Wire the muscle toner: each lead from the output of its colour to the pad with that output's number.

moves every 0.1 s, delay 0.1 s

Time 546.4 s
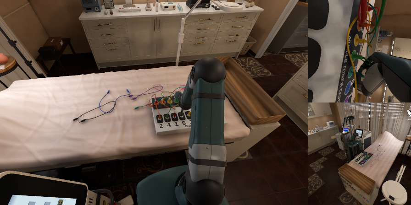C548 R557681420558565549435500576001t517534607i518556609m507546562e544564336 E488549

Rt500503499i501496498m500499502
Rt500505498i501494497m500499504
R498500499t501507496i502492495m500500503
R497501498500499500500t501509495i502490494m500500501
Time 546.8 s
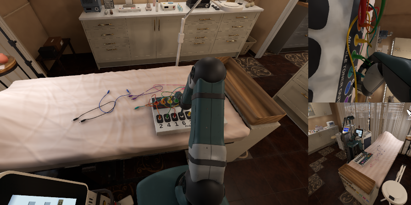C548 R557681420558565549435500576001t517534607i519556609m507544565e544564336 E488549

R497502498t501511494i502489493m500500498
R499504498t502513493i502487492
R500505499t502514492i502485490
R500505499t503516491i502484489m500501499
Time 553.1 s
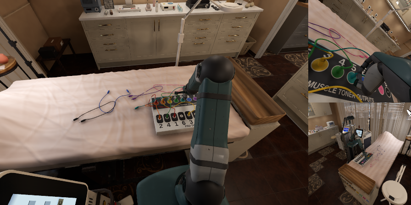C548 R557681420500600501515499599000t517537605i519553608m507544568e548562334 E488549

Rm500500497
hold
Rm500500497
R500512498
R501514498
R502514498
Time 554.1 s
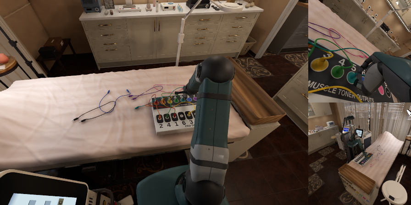C548 R557681420500600501515499599000t517537605i519553608m507545563e548562334 E488549

R500501500t501504498i500500496m500499506
R500500500t500492500i498514499m499499509
R500498500t500488501i498518500m499499505
R500496500t500485502i498517502m500500503
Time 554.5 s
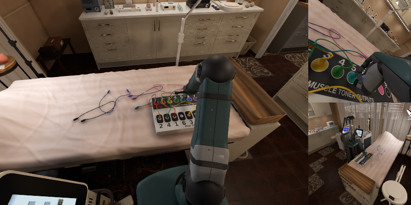C548 R557680419500600501515499599002t517534605i518559606m506543570e548561333 E488549

R501491500t500492501i499507501m500500503
R500486500t500497500i500501500m500500504
R497481499
R492478499500499501500t500501500
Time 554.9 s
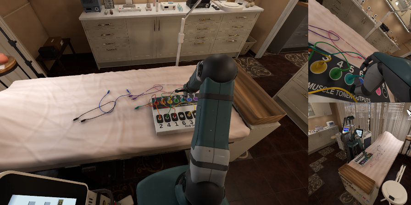C548 R557675419500600501515499599018t517524606i517570608m506543574e547558330 E488549

R483474498
R473473497500498502500
R462480496500497503500
R454491495500495503500
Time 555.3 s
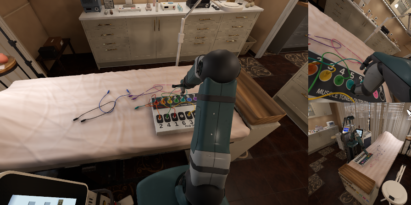C548 R546664418497600502512499599017t517524607i517570608m506543574e543552324 E488549

R450497495500494503500
R449500494500494503500
R449500494500494503500
R448500494500494503500
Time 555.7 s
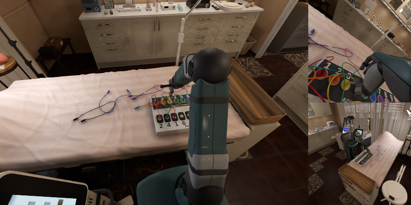C548 R527664415494600501504499600017t517524607i517570608m506543574e537550322 E488549

R448501494499494503500
R448501494499494503500
R448500494500494503500
R448500493500494503500
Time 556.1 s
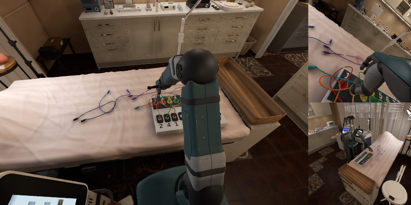C548 R505664413489599500495500600017t517524607i517570608m506543574e529551322 E488549

R449501493500494503500
R450503494499494503500
R453512495499495503500
R460524495500496502500
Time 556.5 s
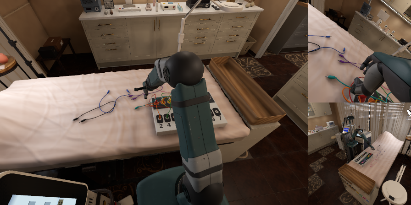C548 R484665410486599498486500599017t517524607i517570608m506543574e521552322 E488549

R472537496500497502500
R485545497
R491543498
R494537499500500501500
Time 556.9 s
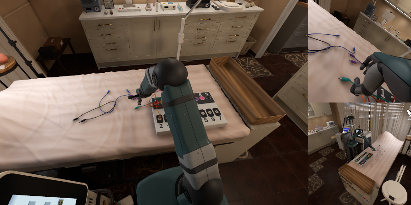C548 R474681409484599497482501598017t517524607i517570608m506543574e514561329 E488549

R496529499
R497521499
R498511500
hold
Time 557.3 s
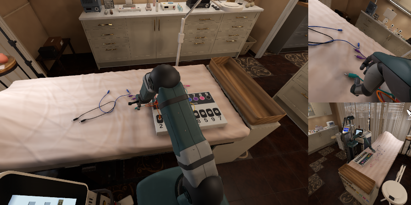C548 R472693408483598496482500598017t517524607i517570608m506543574e510570334 E488549

hold
hold
R500501500501497498500t500501500i500499500
R499502500501493495500t500504499i500496499m500500498
R498503500502491494500t500502499i500498499m500501500
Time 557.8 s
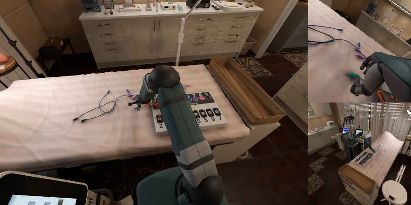C548 R472693409484599497481500598017t517524607i517570608m506543574e510571335 E488549

R498504500502490493500t500499500i500500501
R498503500502490493500t500499501i500501501m500500501
R498503500502491494500
R499505500502493495500
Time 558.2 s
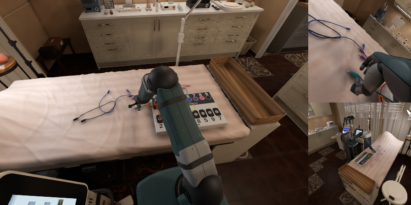C548 R472695409495600498467500594015t517526606i517568608m506544574e509572335 E488549

R499507500502494496500
R499509500
R500510500
R500506500
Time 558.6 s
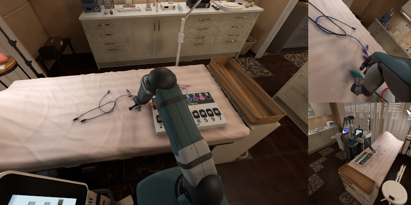C548 R471697409500600500459500591015t517526607i517568608m506543574e508574336 E488549

hold
R500500500
hold
Rt500505500i500495500
hold
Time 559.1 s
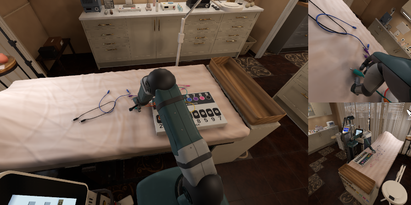C548 R471699409500600500459500591015t517526607i517568608m506543574e508575337 E488549

Ri501495500
Ri501496500
hold
Rt501502500
